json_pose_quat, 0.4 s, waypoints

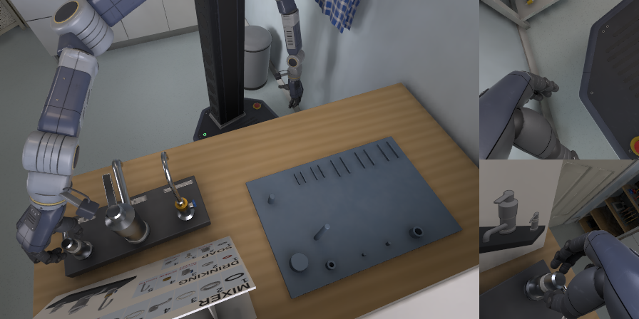R 449 -748 914, 0 0 -100, 31 -95 0, 31, tips 15 24 124, 24 69 126, 7 70 125, -10 42 62, -21 40 56. L 82 239 436, -49 0 -87, -87 0 49, 96, tips 15 12 123, 21 -106 124, 4 -106 125, -13 -107 122, -28 -104 102. Base. Camera 770 -523 1505, -41 28 -86, 57 82 0
{"right": {"position": [0.449, -0.748, 0.914], "rotation": [0.000, -0.988, -0.157, 0.000], "gripper": 0.031, "thumb": [0.015, 0.024, 0.124], "index": [0.024, 0.069, 0.126], "middle": [0.007, 0.070, 0.125], "ring": [-0.010, 0.042, 0.062], "little": [-0.021, 0.040, 0.056]}, "left": {"position": [0.082, 0.239, 0.436], "rotation": [0.177, 0.684, -0.684, -0.179], "gripper": 0.096, "thumb": [0.015, 0.012, 0.123], "index": [0.021, -0.106, 0.124], "middle": [0.004, -0.106, 0.125], "ring": [-0.013, -0.107, 0.122], "little": [-0.028, -0.104, 0.102]}, "base": [0.000, 0.000, 0.000]}

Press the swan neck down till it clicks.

{"right": {"position": [0.448, -0.748, 0.922], "rotation": [-0.001, -0.988, -0.157, 0.000], "thumb": [0.015, 0.023, 0.124], "ring": [-0.010, 0.041, 0.065], "little": [-0.021, 0.040, 0.058]}}
